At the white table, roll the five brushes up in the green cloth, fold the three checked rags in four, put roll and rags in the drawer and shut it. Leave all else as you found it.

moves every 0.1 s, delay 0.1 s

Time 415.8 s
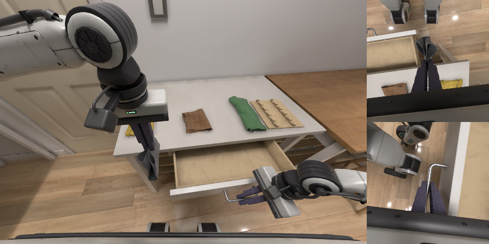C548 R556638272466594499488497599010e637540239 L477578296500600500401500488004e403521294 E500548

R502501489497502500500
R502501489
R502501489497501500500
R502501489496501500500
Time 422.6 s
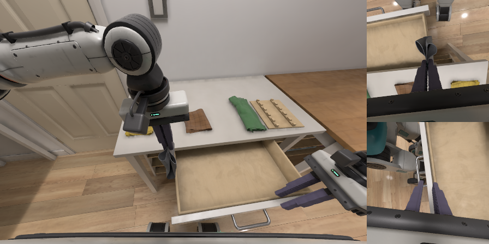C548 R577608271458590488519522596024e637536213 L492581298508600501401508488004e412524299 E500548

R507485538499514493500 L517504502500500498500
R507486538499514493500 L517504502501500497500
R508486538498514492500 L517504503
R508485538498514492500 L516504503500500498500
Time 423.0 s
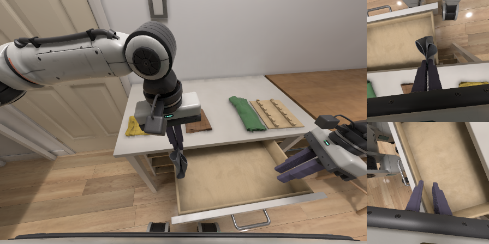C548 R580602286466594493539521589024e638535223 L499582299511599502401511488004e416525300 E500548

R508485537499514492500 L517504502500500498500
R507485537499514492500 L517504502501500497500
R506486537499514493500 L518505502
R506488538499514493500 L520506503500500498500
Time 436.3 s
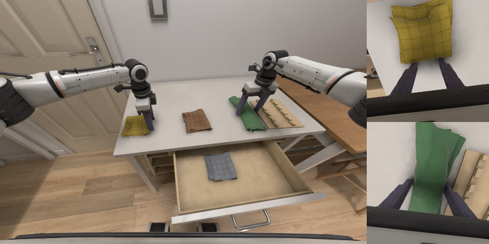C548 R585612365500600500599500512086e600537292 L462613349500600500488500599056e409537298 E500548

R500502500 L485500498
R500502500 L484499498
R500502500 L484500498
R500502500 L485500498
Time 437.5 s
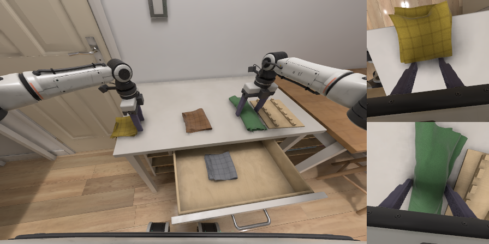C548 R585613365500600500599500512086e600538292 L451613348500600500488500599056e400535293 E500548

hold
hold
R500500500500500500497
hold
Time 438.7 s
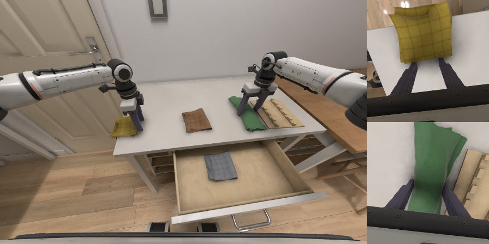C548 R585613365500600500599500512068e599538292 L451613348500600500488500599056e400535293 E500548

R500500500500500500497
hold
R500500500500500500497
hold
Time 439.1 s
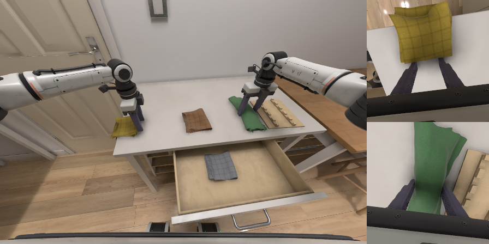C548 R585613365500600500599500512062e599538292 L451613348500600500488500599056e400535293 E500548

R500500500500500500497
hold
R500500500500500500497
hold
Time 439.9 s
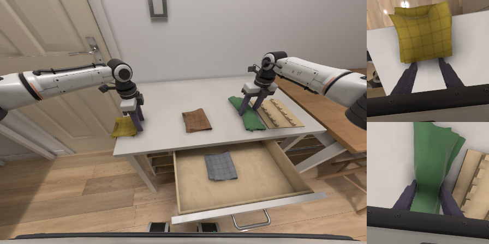C548 R585613365500600500599500512052e599538292 L451613348500600500488500599056e400535293 E500548

R500501500500500500497
hold
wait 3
L500499500500500500524
R500500500 L500498500
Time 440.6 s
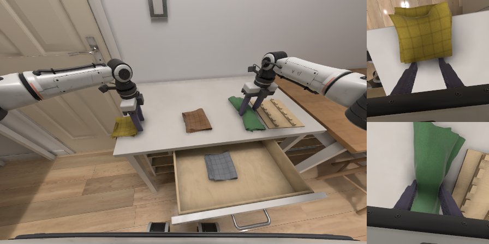C548 R585613365500600500599500512051e599538292 L451613348500600500488500599056e400535293 E500548

R501499500 L501493501501498500500
R501498500501500500500 L500487501501496500500
R500496500 L498482500500492500500
R500494500 L495480499499488500500
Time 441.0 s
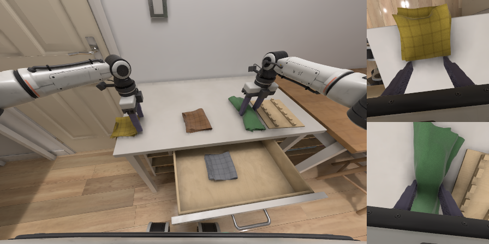C548 R585612365500600500599500512051e600538292 L451609348500600500483500599080e400534293 E500548

R500495500 L491483498498486498500
R500496500 L488489499497485495500
R500496500 L486494499496484492500
R500496500 L485498498495485491500
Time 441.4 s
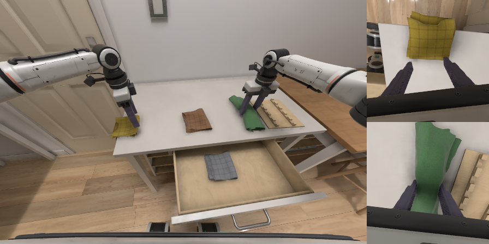C548 R585610365500600500599500512051e600537292 L447602348506600497463505593080e397532291 E500548

R500496500 L484499498495485491500e486501489
R500497500 L484499497495484491500
R500497500 L484499497496484491500
R499497500 L485499497495485491500
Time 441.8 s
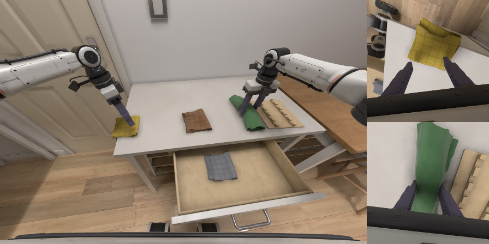C548 R585610365500600500599500512051e600536292 L440602347521598493443518580080e390533286 E500548

R499497500 L485498499495485491500
R500497500 L484499498495485491500
R500497500 L484499498496484491500
R500497500 L484499498496484491500
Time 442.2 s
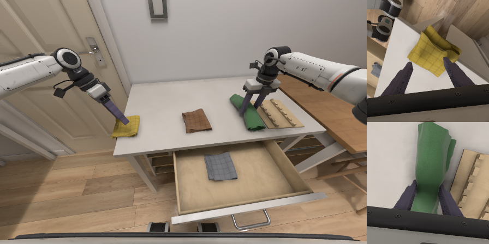C548 R585608365500600501599500512051e601536291 L433601346536593493429532563080e384536281 E500548

R500497499 L484499497495485491500
R500497499 L484498498495485491500
R500497500 L484499498495485491500
R500497500 L484499498495484490500
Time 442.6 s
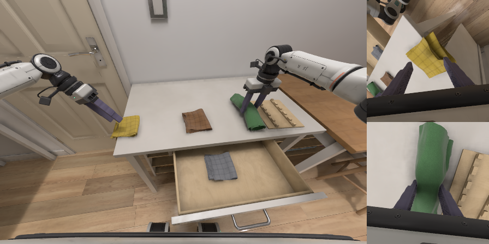C548 R585607365500600501599500512051e601535291 L425601345551586497422548539080e378539273 E500548

R499497500 L484499498495484490500
R499497500 L484499498496485491500
R500497500 L486500498496486491500
R500496499 L487503498495486490500
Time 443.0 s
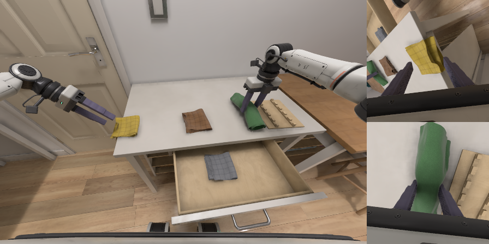C548 R585606365500600500599500512051e601535291 L419600344562578504423560520080e374541268 E500548

R499496499 L490510498494489488500e498507495
R498496499 L494517499495492486500e502511501
R498495500 L497522500495493485500
R499495499 L499523500495494485500
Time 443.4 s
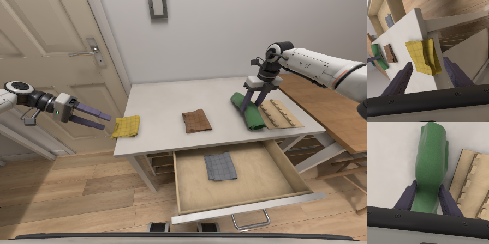C548 R585604365500600500599500512051e601534291 L415607344577563508436577500080e374547266 E500548

R498495499 L504519500496495487500
R499496499 L508515501498497491500
R499497499 L511510502499499495500e506515502
R499497499 L513507502500500497500e504513499
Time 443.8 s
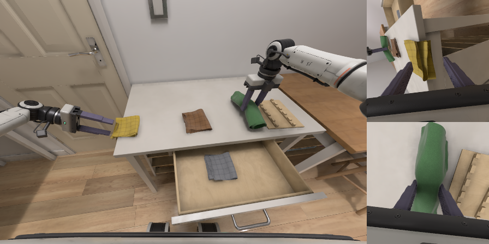C548 R584603364500600501599500512051e602533291 L418614344585552510449586494080e378555269 E500548

R499498499 L509504501e502509498
L505502500e501505498
hold
hold
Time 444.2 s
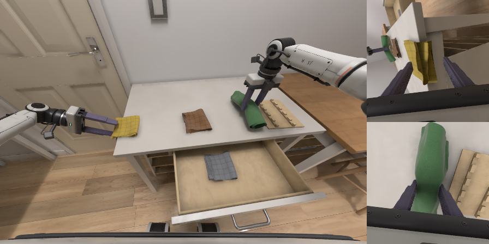C548 R584602364500600501599500512051e602533291 L420615344586551510450586495080e378557268 E500548

hold
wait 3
R500499499
R500499497
R500499496500499500500
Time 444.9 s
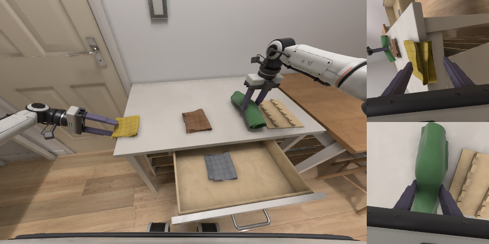C548 R584602364500600500599500512051e602533290 L420615344586551510450586495080e378557268 E500548

R499498493500498500500
R499498489500498500500
R499497485500497500500
R499497482499496500497
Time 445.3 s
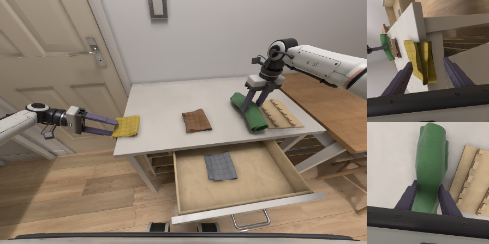C548 R583602360500600501599500515049e605533288 L420615344586551510450586495080e378558268 E500548

R499497480499495500500
R499498480500495500500
R499498487
R500499496499499500497
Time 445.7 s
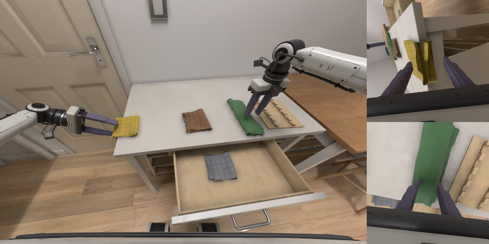C548 R583600352501600501598499522046e612532283 L420615344586551510450586495080e378558268 E500548

hold
R500501500500500500497
R500501499
R500500500500500500497
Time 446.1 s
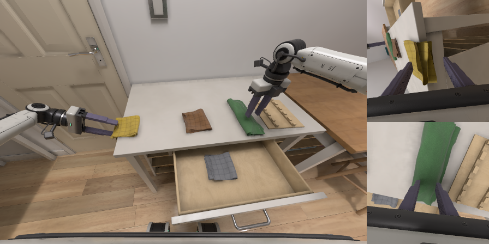C548 R583600351501600500598499522040e613532282 L420615344586551510450586495080e378558268 E500548

hold
R500500500500500501497
hold
R500500500500500500497
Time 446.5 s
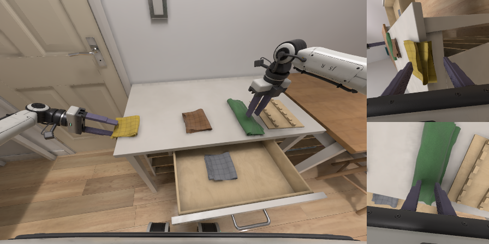C548 R583600351500600500598500522034e613532282 L420615344586551510450586495080e378558268 E500548

hold
R500500500500500500497
hold
R500500500500500500497
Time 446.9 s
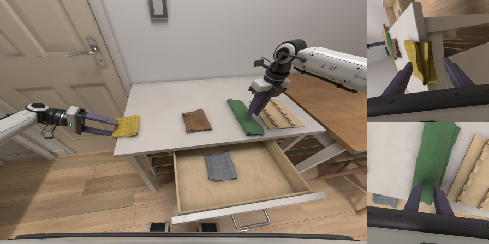C548 R583600351500600500598500522028e613532282 L420615344586551510450586495080e378558268 E500548

hold
R500500500500500500497
hold
R500500500500500500497
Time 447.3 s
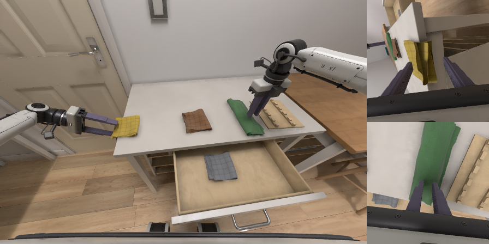C548 R583600351500600500598500522022e613532282 L420615344586551510450586495080e378558268 E500548

hold
R500500500500500500497
hold
R500500500500500500497
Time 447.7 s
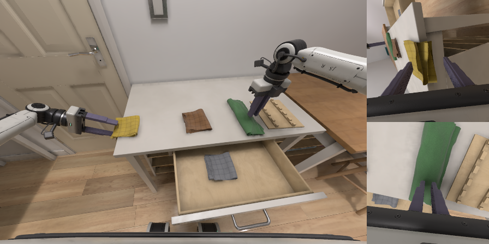C548 R583600351500600500598500522016e613532282 L420615344586551510450586495080e378558268 E500548

hold
R500500500500500500497
hold
R500500500500500500497
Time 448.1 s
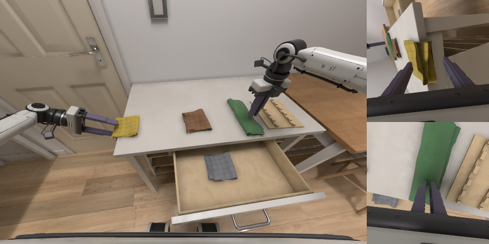C548 R583600351500600500598500522010e613532282 L420615344586551510450586495080e378558268 E500548

hold
R500500500500500500540
R500500500500500500540
R500500501500500500540
R499500503500501500540
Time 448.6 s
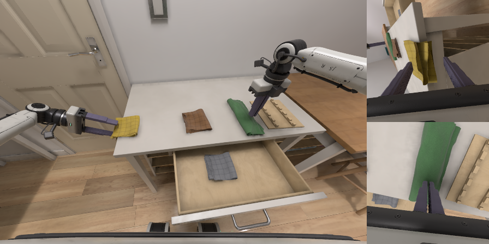C548 R583600351500600500598500522010e613532282 L420615344586551510450586495080e378558268 E500548

R499500506500502500540
R498499509500502500540
R497499511500503500540
R497499512500503500540
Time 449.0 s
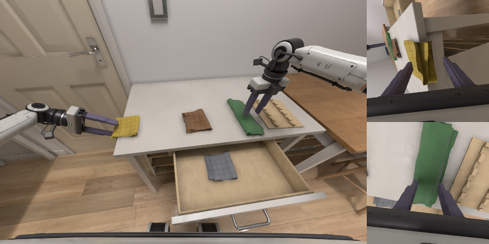C548 R582600354500600500598500519063e611532284 L420615344586551510450586495080e378558268 E500548

R498500512500503500530
R498502511500503500500
R498505510500503500500
R499506509500503500500
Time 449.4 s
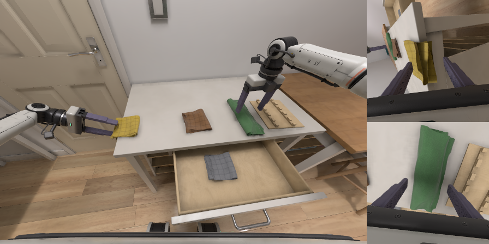C548 R581601359500600500599500514104e606532288 L420615344586551510450586495080e378557268 E500548

R499505507
R499503504
R499502502
hold
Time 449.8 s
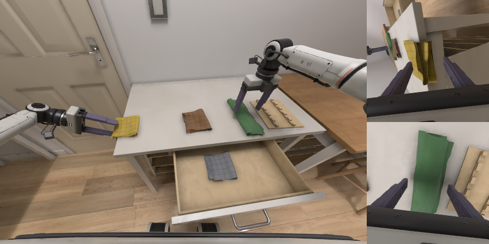C548 R581602362500600500599500512104e602533290 L420615344586551510450586495080e378557268 E500548

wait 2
R500500500500501500500
R500502500
R500505500
R501508500
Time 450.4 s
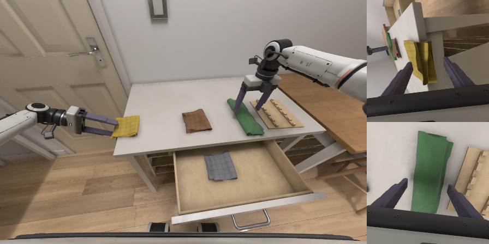C548 R581603362500600500599500512104e602534290 L420615344586551510450586495080e378558268 E500548

R501511500
R500513500501500499500
R500514500
R500514500
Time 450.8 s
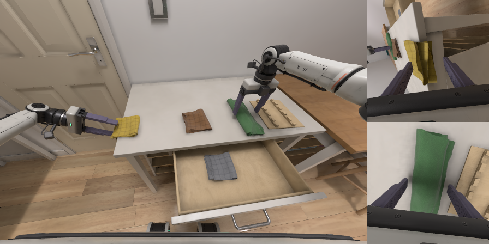C548 R581607362500600500599500512104e603536290 L420615344586551510450586495080e378558268 E500548

R500512500
R499509500
R500505500
R500502500
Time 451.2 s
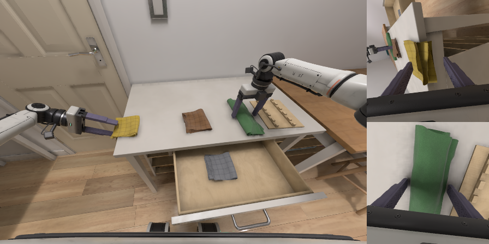C548 R581613362501600500599499512104e602538290 L420615344586551510450586495080e378558268 E500548

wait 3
R500500500500500500460
R500500500500500500460
R500500500500500500460
hold
